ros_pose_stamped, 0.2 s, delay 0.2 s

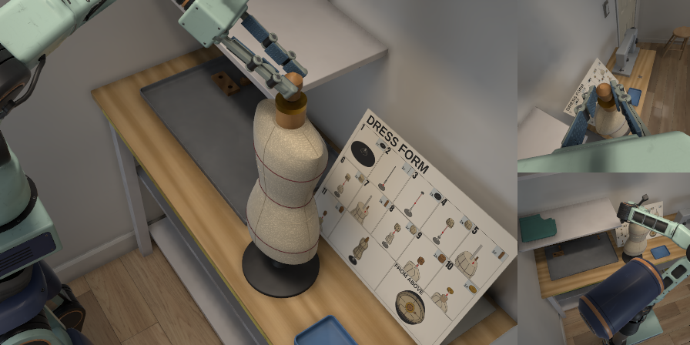R 492 -235 529, 44 -68 -59, -84 -54 0, 31. Base. Camera 22 -837 1168, 38 54 -75, 83 -56 1
pose: {position: {x: 0.4921, y: -0.2346, z: 0.5286}, orientation: {x: 0.784, y: -0.426, z: 0.396, w: 0.216}}
gripper: {position: 0.0314}
base: {forward: 0.0000, left: 0.0000, turn_left: 0.000}

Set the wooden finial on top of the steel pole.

pose: {position: {x: 0.4921, y: -0.2343, z: 0.5251}, orientation: {x: 0.784, y: -0.426, z: 0.396, w: 0.216}}
gripper: {position: 0.0003}
base: {forward: 0.0000, left: -0.0001, turn_left: 0.000}
